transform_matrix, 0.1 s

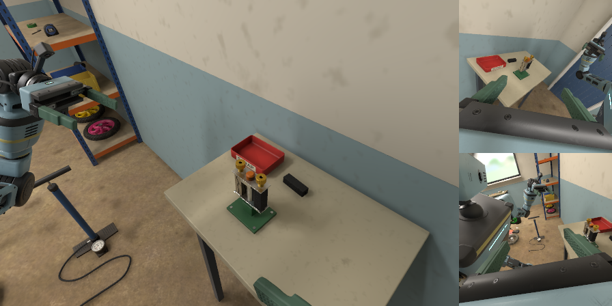R 383 -140 327, -20 94 -29, 98 21 0, 110. L 378 375 267, 57 -76 -31, -73 -64 23, 110. Base. Camera 390 -177 541, 37 65 -67, 84 -54 -7
right matrix: -0.063 0.978 -0.199 0.383 0.281 0.208 0.937 -0.140 0.958 0.003 -0.288 0.327; gripper: 0.110
left matrix: 0.368 -0.734 0.571 0.378 -0.096 -0.641 -0.762 0.375 0.925 0.225 -0.306 0.267; gripper: 0.110
base: 0.000 0.000 0.000

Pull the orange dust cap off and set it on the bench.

right matrix: -0.058 0.978 -0.201 0.390 0.281 0.209 0.937 -0.139 0.958 -0.002 -0.287 0.325
left matrix: 0.373 -0.733 0.568 0.384 -0.096 -0.640 -0.762 0.376 0.923 0.230 -0.309 0.265
base: 0.038 0.005 0.000
